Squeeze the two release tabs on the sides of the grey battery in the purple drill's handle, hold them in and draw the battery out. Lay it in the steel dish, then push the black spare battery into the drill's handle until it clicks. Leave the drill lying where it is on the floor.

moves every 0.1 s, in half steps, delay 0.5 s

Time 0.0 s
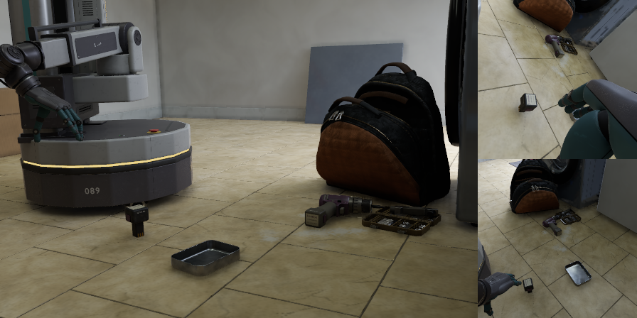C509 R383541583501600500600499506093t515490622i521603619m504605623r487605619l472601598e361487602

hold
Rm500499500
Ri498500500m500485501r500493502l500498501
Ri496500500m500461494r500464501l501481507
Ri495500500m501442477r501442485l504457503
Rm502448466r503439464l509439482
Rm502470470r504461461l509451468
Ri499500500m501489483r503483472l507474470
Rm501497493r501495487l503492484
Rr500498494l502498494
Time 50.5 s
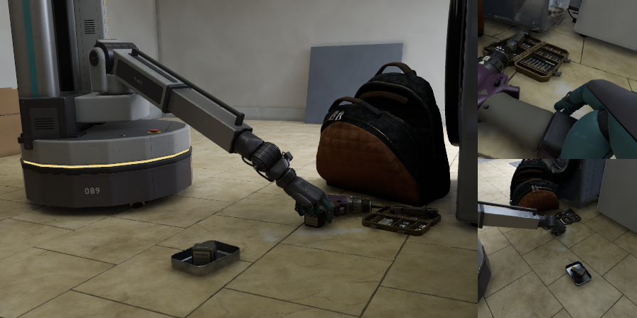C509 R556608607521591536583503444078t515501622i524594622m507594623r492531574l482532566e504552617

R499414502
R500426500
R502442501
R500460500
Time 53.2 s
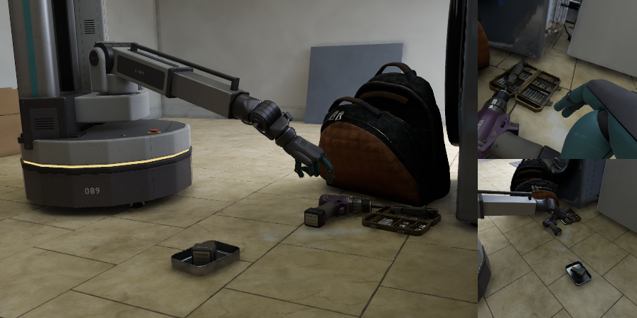C509 R556578607521591536583503444077t515501622i524593622m507594623r492531578l482533570e503526618

done
